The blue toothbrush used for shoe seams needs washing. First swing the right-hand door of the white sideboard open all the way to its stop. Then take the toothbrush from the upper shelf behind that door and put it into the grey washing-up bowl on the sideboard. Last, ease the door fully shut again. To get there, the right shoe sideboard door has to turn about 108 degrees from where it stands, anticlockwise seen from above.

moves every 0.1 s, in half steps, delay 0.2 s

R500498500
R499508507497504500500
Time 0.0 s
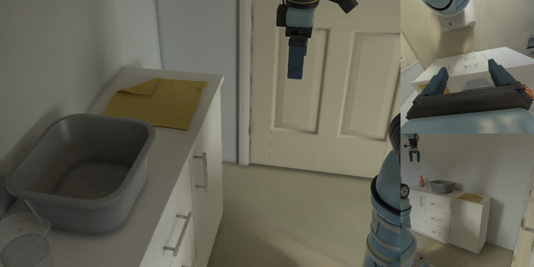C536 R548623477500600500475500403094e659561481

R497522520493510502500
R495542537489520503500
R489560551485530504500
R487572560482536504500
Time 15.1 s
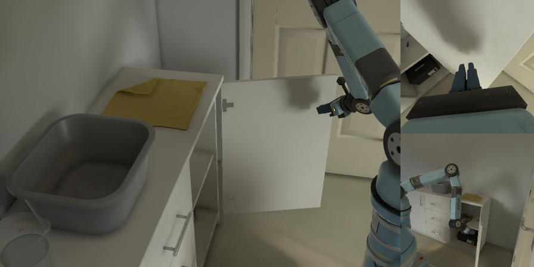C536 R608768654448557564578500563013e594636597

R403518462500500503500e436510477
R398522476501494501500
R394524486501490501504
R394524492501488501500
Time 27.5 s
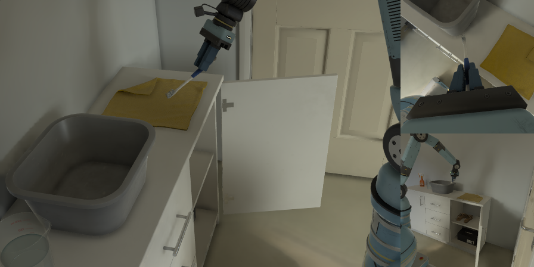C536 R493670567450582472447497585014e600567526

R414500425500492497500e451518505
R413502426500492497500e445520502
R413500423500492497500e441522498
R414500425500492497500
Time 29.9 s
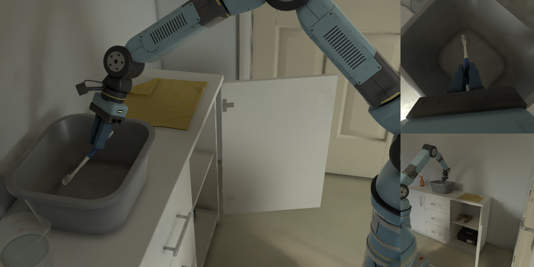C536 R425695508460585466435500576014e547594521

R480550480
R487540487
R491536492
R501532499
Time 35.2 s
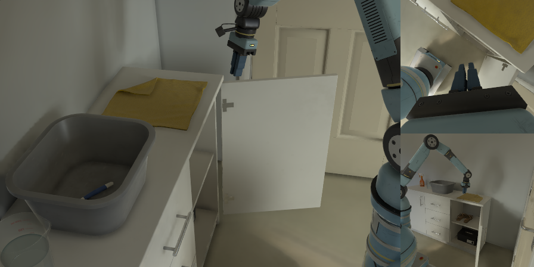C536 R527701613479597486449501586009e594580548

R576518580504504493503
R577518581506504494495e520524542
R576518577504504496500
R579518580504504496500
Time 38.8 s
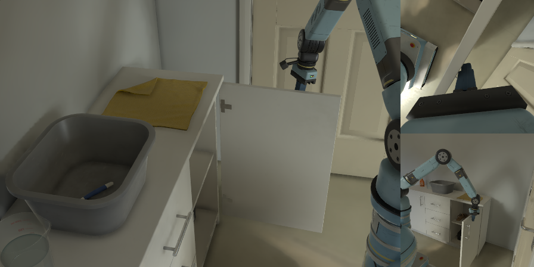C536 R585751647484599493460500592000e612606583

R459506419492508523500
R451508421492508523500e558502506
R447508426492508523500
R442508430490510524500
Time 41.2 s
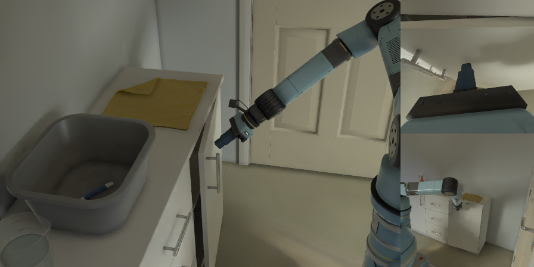C536 R506760593422562489486500599000e642659608

R480498503
R483498503
R483496503
R484496502
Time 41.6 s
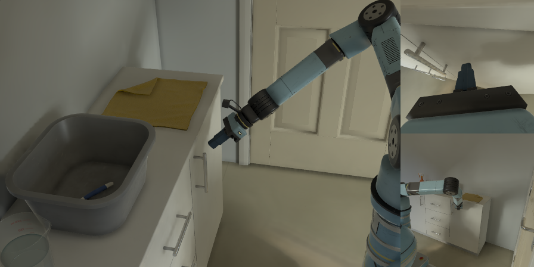C536 R501760594422562489487500599000e637659608

R486496503
R487498504
R489498503
hold
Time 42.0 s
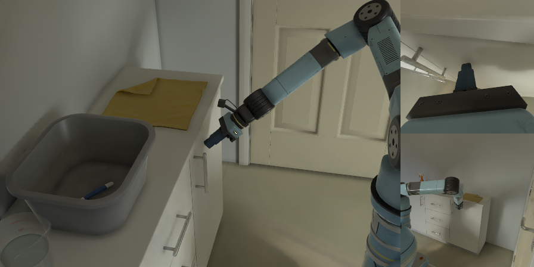C536 R498760594422562489487500599000e634659608

hold
R507490496501502501510
R524480493501502501518
R551468488
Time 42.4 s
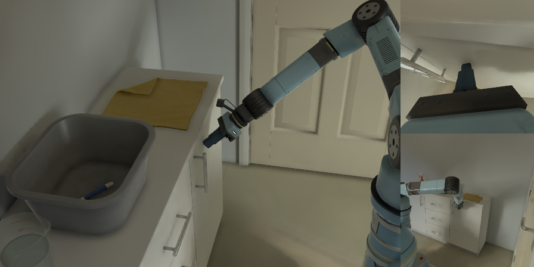C536 R497760595422562489487500599000e633658608

R565458482500500500536
R575450481
R579446479500498500540
R578446481499498501534
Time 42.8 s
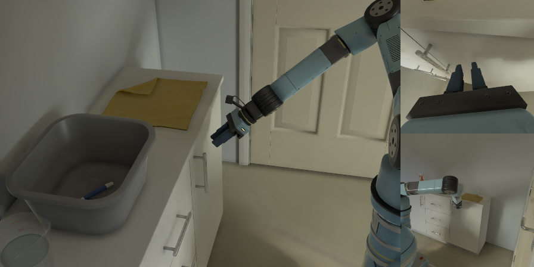C536 R506754592422562491488500599026e644655607

R569450481499500501536
R554462485
R538474490
R520486494
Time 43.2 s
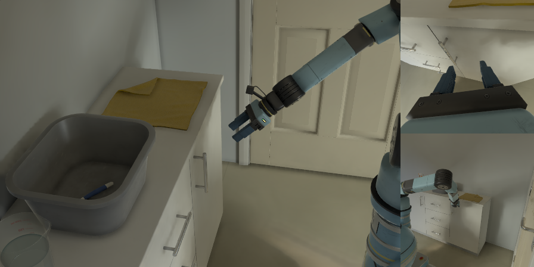C536 R522743588422561490488500599062e659643600

hold
hold
hold
hold
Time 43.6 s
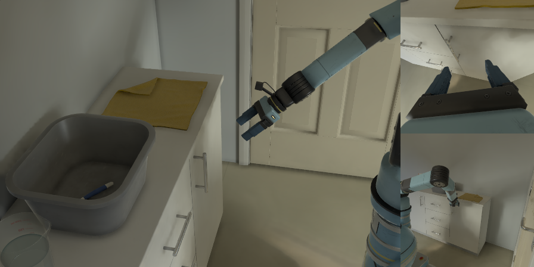C536 R528740586422561490487500599080e664639597

hold
hold
hold
hold
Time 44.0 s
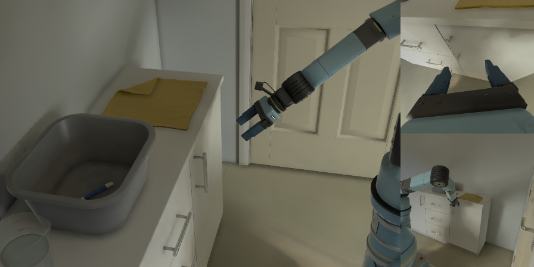C536 R527740586422561490487500599080e664639598

hold
hold
hold
hold
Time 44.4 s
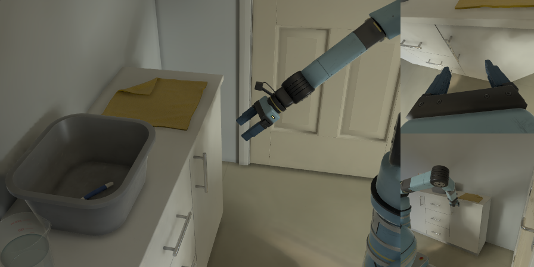C536 R527740586422561490487500599080e664639598

done
